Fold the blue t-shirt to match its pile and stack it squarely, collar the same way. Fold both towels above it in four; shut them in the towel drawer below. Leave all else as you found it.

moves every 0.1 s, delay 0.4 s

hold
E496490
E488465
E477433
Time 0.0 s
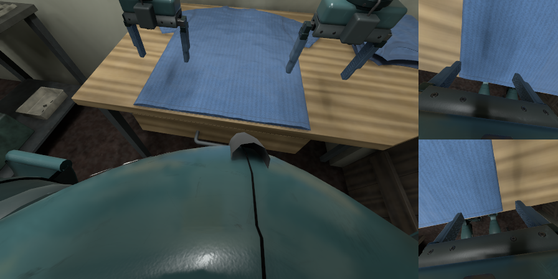C560 R560557328500600500598500482110e614514278 L469561350499600500598501482110e404517314 E510560

E468407
E465400
E470415
E481446
hold
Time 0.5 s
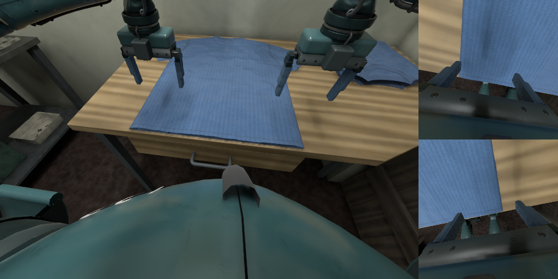C550 R555560329500600500599500487110e611517282 L463564345499600500599501488110e400520306 E507550

hold
hold
hold
hold
hold
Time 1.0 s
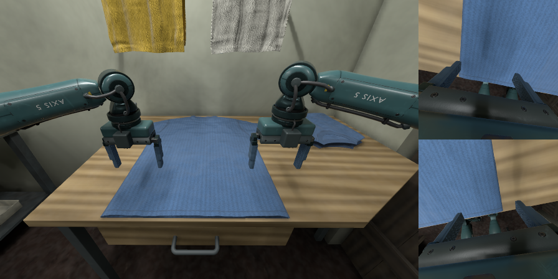C530 R543568331500600500600500499110e604524291 L450571336499600500600501499110e391527290 E500530

E500496
E500478
E500448
E500418
E500401
E500404
E500429
hold
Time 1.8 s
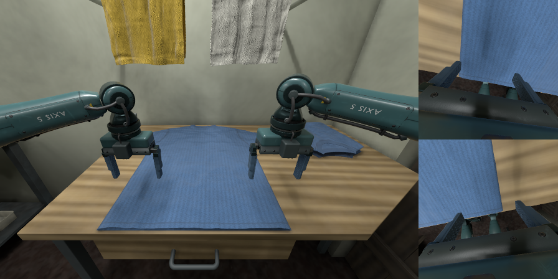C526 R542569331500600500600500499110e604526290 L449573336499600500600501500110e391529289 E500526

hold
hold
hold
hold
hold
